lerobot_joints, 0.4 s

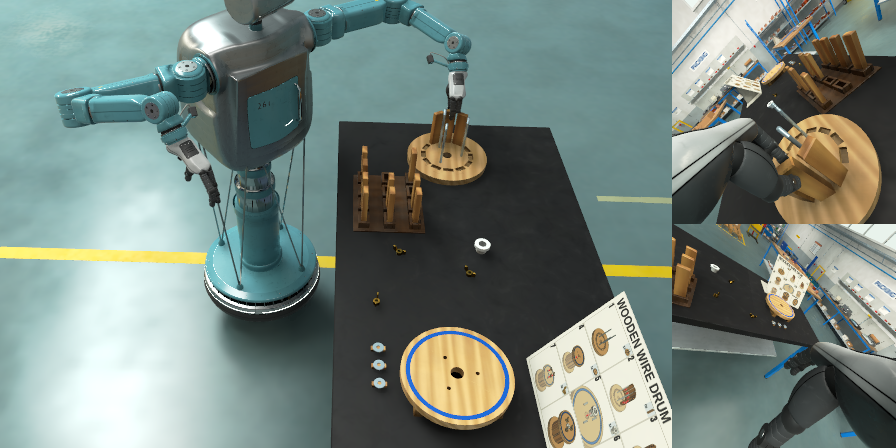R joints 93 107 -65 133 -92 72 -151, 358 -419 1103, 0 0 -100, 100 0 0, 96, tips 15 -12 123, 21 106 124, 4 106 125. L joints 96 86 -95 90 119 -53 -48, 470 466 979, 4 -4 -100, -76 64 -6, 4, tips 15 -31 124, 17 -56 126, 7 -45 62. Torso joints 305. Base. Camera 1451 -1032 2157, -51 51 -69, 69 72 2
{"right_j1.pos": 92.9, "right_j2.pos": 106.6, "right_j3.pos": -64.6, "right_j4.pos": 132.8, "right_j5.pos": -91.9, "right_j6.pos": 71.8, "right_j7.pos": -150.9, "right_grip.pos": 100, "right_thumb_x.pos": 15.0, "right_thumb_y.pos": -11.9, "right_thumb_z.pos": 123.1, "right_index_x.pos": 21.2, "right_index_y.pos": 105.6, "right_index_z.pos": 124.2, "right_middle_x.pos": 4.1, "right_middle_y.pos": 106.2, "right_middle_z.pos": 125.3, "left_j1.pos": 96.0, "left_j2.pos": 86.3, "left_j3.pos": -95.3, "left_j4.pos": 89.7, "left_j5.pos": 118.9, "left_j6.pos": -53.0, "left_j7.pos": -48.0, "left_grip.pos": 4, "left_thumb_x.pos": 15.5, "left_thumb_y.pos": -31.2, "left_thumb_z.pos": 124.4, "left_index_x.pos": 17.3, "left_index_y.pos": -55.6, "left_index_z.pos": 125.7, "left_middle_x.pos": 6.8, "left_middle_y.pos": -45.5, "left_middle_z.pos": 62.4, "t1.pos": 305.1, "forward.pos": 0.0, "left.pos": 0.0, "turn_left.pos": 0.0}

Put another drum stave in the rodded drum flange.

{"right_j1.pos": 92.9, "right_j2.pos": 106.6, "right_j3.pos": -64.6, "right_j4.pos": 132.8, "right_j5.pos": -91.9, "right_j6.pos": 71.8, "right_j7.pos": -150.9, "right_grip.pos": 100, "right_thumb_x.pos": 15.0, "right_thumb_y.pos": -11.9, "right_thumb_z.pos": 123.1, "right_index_x.pos": 21.2, "right_index_y.pos": 105.6, "right_index_z.pos": 124.3, "right_middle_x.pos": 4.0, "right_middle_y.pos": 106.1, "right_middle_z.pos": 125.3, "left_j1.pos": 95.4, "left_j2.pos": 86.2, "left_j3.pos": -95.6, "left_j4.pos": 89.5, "left_j5.pos": 119.3, "left_j6.pos": -52.2, "left_j7.pos": -48.6, "left_grip.pos": 0, "left_thumb_x.pos": 17.7, "left_thumb_y.pos": -46.4, "left_thumb_z.pos": 120.1, "left_index_x.pos": 18.5, "left_index_y.pos": -41.4, "left_index_z.pos": 120.4, "left_middle_x.pos": 6.8, "left_middle_y.pos": -45.5, "left_middle_z.pos": 62.3, "t1.pos": 305.1, "forward.pos": 0.2, "left.pos": -0.1, "turn_left.pos": 0.0}
